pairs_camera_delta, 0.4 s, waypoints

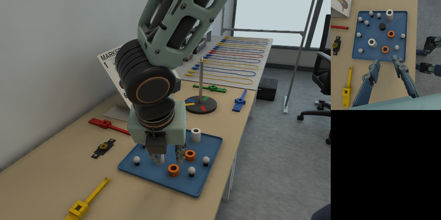R 6 108 520, 12 56 82, 99 1 -15, 40. Base. Camera 491, -5 -86 -51

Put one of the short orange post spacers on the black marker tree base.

position x=+11 y=+48 z=+87 rotation rx=+5.8 ry=+10.5 rz=+5.9 | base forward=+0 left=+0 turn_left=+0.0
